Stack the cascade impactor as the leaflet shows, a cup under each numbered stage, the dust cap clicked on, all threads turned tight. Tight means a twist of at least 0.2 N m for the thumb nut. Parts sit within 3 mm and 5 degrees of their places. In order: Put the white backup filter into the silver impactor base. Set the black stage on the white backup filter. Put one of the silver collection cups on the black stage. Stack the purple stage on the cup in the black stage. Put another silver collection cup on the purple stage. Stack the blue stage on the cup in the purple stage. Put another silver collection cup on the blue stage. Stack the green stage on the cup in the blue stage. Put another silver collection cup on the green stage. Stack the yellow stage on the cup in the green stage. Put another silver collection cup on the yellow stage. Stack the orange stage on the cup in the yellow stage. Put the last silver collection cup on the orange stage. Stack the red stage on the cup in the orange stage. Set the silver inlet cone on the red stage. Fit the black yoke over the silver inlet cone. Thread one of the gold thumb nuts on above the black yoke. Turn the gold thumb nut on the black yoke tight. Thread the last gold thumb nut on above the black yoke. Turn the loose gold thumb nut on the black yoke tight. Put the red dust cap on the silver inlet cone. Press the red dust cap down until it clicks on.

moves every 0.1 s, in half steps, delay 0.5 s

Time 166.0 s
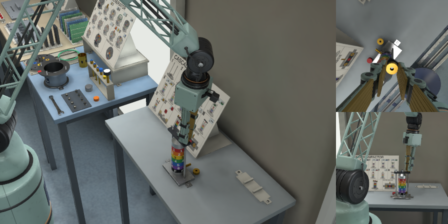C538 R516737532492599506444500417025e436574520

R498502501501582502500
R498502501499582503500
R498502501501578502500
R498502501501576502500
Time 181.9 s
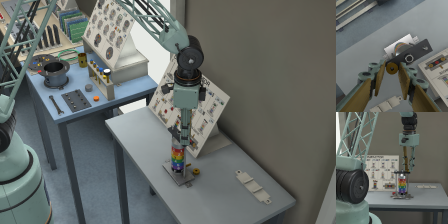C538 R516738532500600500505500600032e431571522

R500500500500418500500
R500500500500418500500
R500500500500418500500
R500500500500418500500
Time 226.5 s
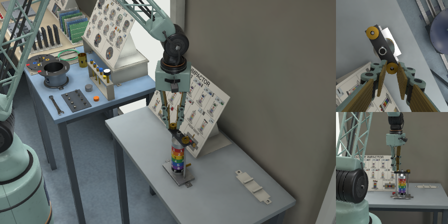C538 R504737551500600500401500516025e424568531

R497500499500584500500
R498500501500584500500
R498500501501582502500
R498500501501582502500
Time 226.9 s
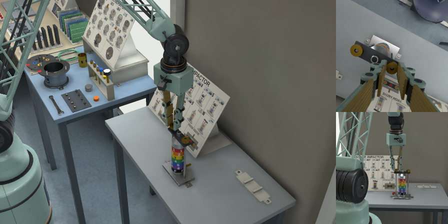C538 R504737551500600500428500570025e424568531

R498500501500582500500
R498500501500582500500
R498500501500582500500
R498500501503584501500
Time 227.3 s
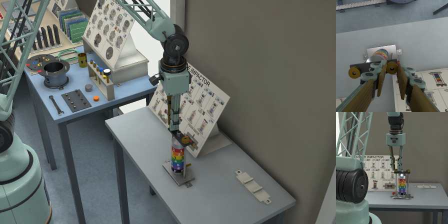C538 R504737551501600500489500599025e424568531

R498500501500584500500
R498500501500582500500
R498500501500582500500
R498500501502584499500
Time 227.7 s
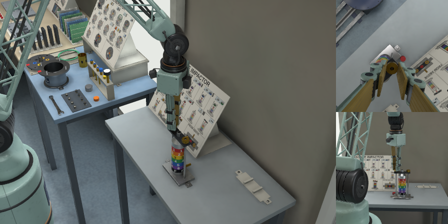C538 R504737551500600500548500588025e424568531

R498500501502584499500
R498500501502582499500
R498500501500582500500
R498500501500584500500
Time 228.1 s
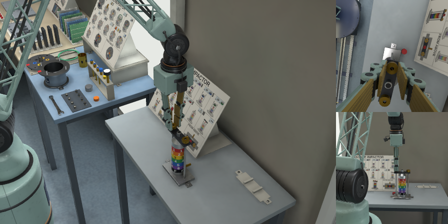C538 R504737551500600499589500545025e424568531

R499500503500584500500
R498500501500582500500
R500500500500582500500
R500500500500572500500
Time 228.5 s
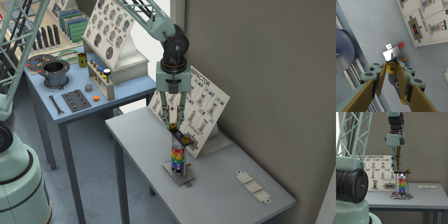C538 R504737551500600500599500485025e424568531

R500500500500556500510
R500500500500534500507
hold
R501500502500502500500
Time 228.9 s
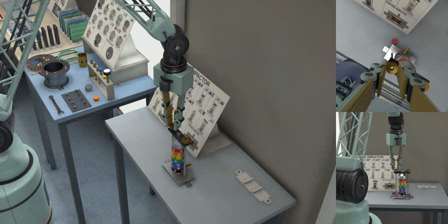C538 R504737551500600500573500431025e424568531

hold
hold
hold
hold
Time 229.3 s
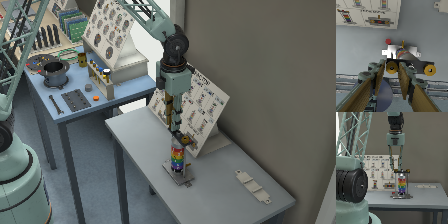C538 R504737551500600500545500411035e424568531

R500500500500484500500
R500500500500464500500
R500500500500442500500
R500500500500426500500
R500500500500418500500
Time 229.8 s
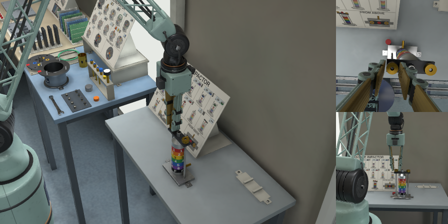C538 R504737551500600500544500410032e424568531

R500500500500416500500
R500500500500418500500
R500500500500418500500
R500500500500416500500
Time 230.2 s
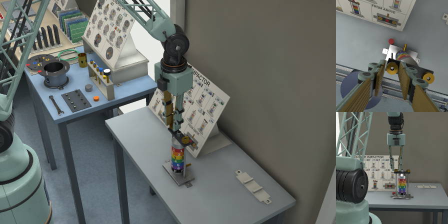C538 R504737551500600500569500428032e424568531

R500500500500418500500
R500500500500418500500
R500500500501418502500
R500500500501416502500
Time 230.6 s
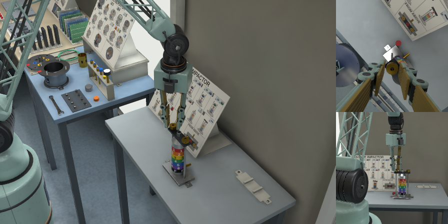C538 R504737551500600500599500488032e424568531

R500500500500418500500
R499500498500418500500
R500500500500418500500
R500502500500418500500
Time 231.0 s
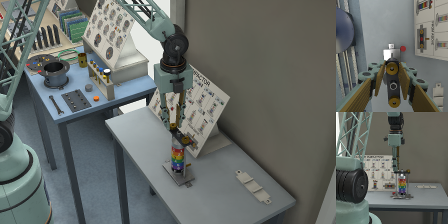C538 R504737551500600500591500541032e424568531

R500500500500416500500
R500500500500416500500
R500500500500416500500
R500500500500418500500
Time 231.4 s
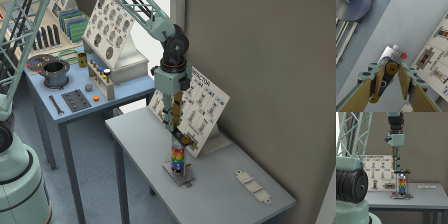C538 R504737551500600500545500589032e424568531

R500500500500418500500
R500500500500418500500
R500500500500418500500
R500500500500418500500
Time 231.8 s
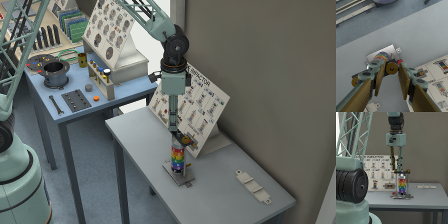C538 R504737551500600500485500599032e424568531

R500500500500418500500
R500500500500418500500
R500500500500416500500
R500500500500416500500
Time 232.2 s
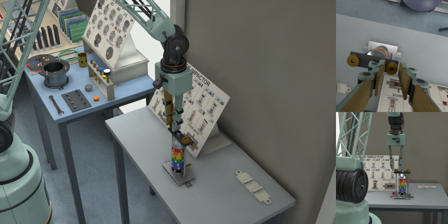C538 R504737551500600500431500573032e424568531

R500500500500418500500
R500500500500418500500
R500500500500416500500
R500500500500418500500
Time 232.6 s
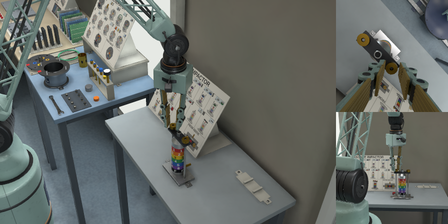C538 R504737551500600500402500520032e424568531

R500500500500418500500
R500500500500418500500
R500500500500416500500
R500500500500418500500
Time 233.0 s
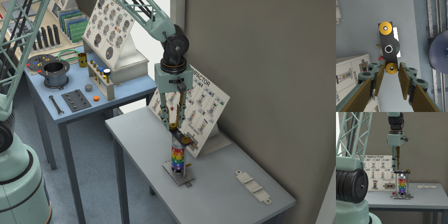C538 R504737551500600500408500460032e424568531

R500500500500418500500
R500500500500428500500
R500500500500444500483
R500500500500468500500
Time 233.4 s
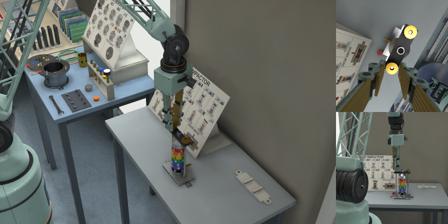C538 R504737551500600500441500419032e424568531

R500500500500486500500
hold
hold
hold
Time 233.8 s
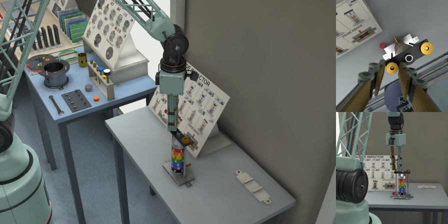C538 R504737551500600500493500400032e424568531

R500500500500518500500
R500500500500538500500
R500500500500558500500
R500500500500574500500
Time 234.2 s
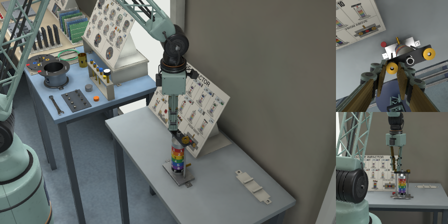C538 R504737551500600500504500400025e424568531

R500500500500582500500
R500500500500582500500
R500500500500582500500
R500500500500582500500
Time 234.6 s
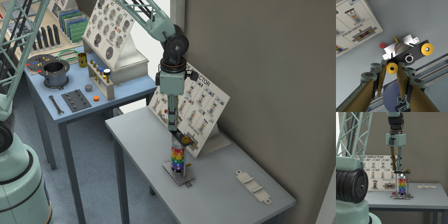C538 R504737551500600500485500401025e424568531

R500500500500582500500
R500500500500584500500
R499500498500584500500
R499500498500582500500
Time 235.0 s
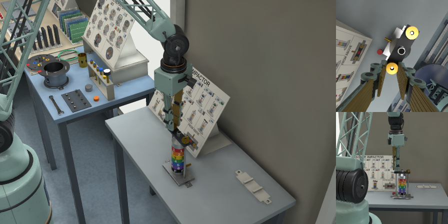C538 R504737551500600500427500431025e424568531

R499500498500582500500
R497500499500584500500
R497500499500584500500
R497500499500582500500
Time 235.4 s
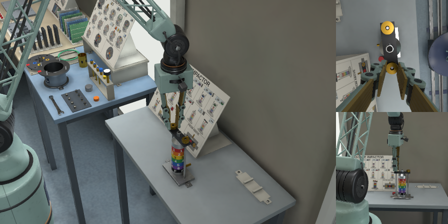C538 R504737551500600500402500478025e424568531

R497500499500582500500
R497500499500582500500
R497500499500584500500
R497500499500584500500
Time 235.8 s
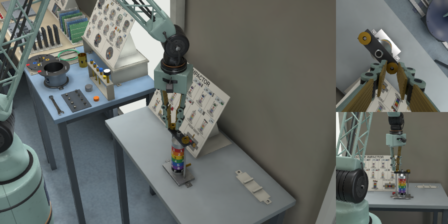C538 R504738551500600500408500538025e424568531

R497500499500582500500
R498500501500582500500
R498500501501584502500
R498500501501584502500
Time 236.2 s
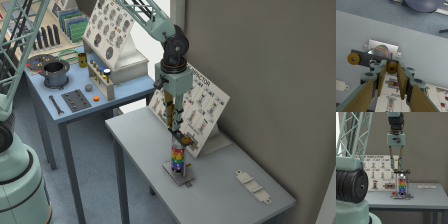C538 R504738551500600500453500588025e424568531

R498500501500582500500
R498500501500582500500
R498500501501582502500
R498500501501584502500
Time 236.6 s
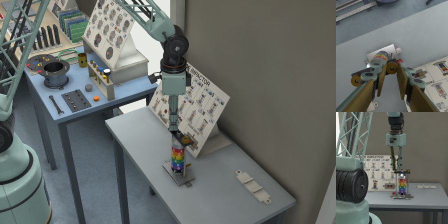C538 R504738551501600500504500600025e424568531

R498500501500584500500
R498500501500582500500
R498500501500582500500
R499500503500582500500
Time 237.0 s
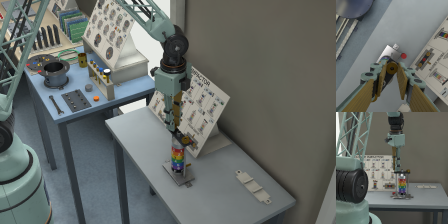C538 R504738551501600500561500580025e424568531

R499500503500584500500
R499500503502582499500
R499500503502582499500
R499500503502582499500
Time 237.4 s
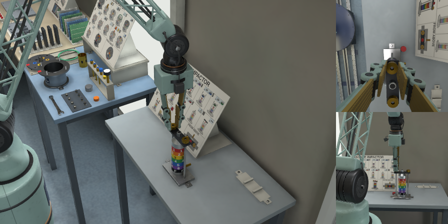C538 R504738551500600500595500530025e424568531

R499500503500584500500
R501500502500584500500
R501500502500572500500
R501500502500554500510
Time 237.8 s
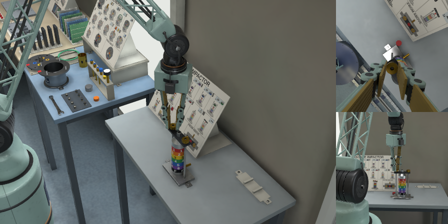C538 R504738551500600500593500463025e424568531

R501500502500534500507
hold
hold
hold
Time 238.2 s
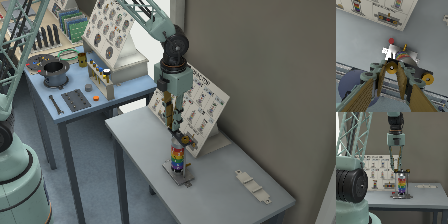C538 R504738551500600500557500418025e424568531

hold
R500500500500484500500
R500500500500464500500
R500500500500442500500
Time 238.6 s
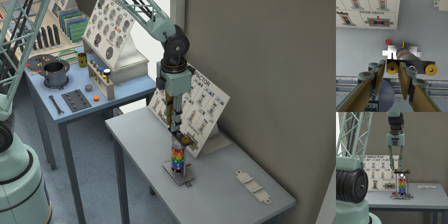C538 R504738551500600500544500410032e425569531

R500500500500426500500
R500500500500418500500
R500500500500416500500
R500500500500418500500
R500500500500416500500
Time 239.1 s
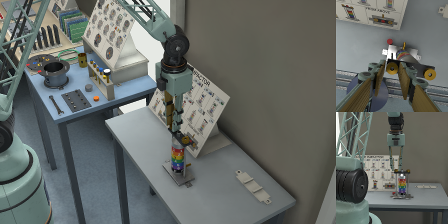C538 R504738551500600500564500423032e425569531

R500500500500416500500
R500500500500418500500
R500500500500418500500
R500500500501418502500
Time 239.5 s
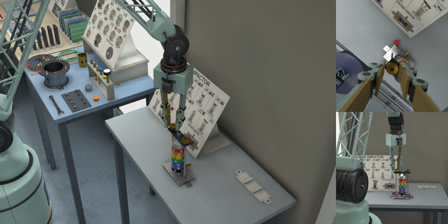C538 R504738551500600500594500466032e424568531

R499500498501418502500
R500500500500418500500
R500500500500418500500
R500500500500416500500
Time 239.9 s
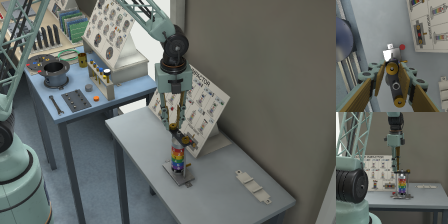C538 R504738551500600500596500526032e424568531

R500500500500418500500
R498498501500418500500
R500500500500416500500
R502502499500416500500
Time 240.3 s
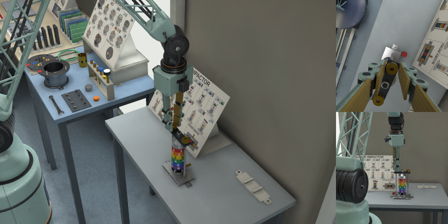C538 R504738551500600500558500582032e424568531

R500500500500418500500
R500498500500418500500
R500500500500418500500
R500502500500418500500
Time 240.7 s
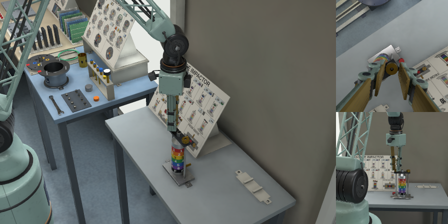C538 R504737551500600500509500600032e424568531

R500500500500418500500
R500498500500416500500
R500500500500418500500
R500500500500418500500
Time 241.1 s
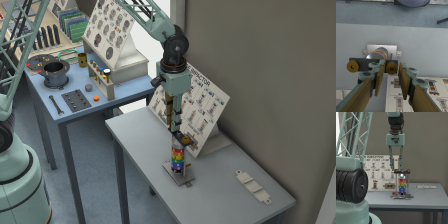C538 R504738551500600500443500582032e424568531

R500500500500418500500
R500500500500416500500
R500500500500416500500
R500500500500418500500
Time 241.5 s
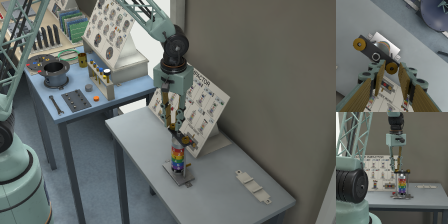C538 R504738551500600500409500542032e424568531

R500500500500418500500
R500500500500418500500
R500500500500418500500
R500500500500418500500
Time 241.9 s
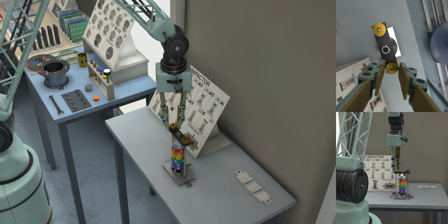C538 R504738551500600500402500482032e424568531

R500500500500418500500
R500500500500418500500
R500500500500428500500
R500500500500444500483
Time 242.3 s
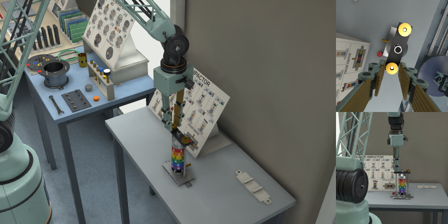C538 R504738551500600500430500429032e424568531

R500500500500466500500
hold
hold
hold
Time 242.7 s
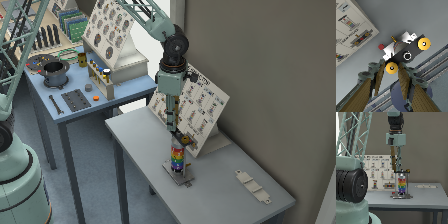C538 R504738551500600500488500401032e424568531

hold
R500500500500516500500
R500500500500536500500
R500500500500558500500
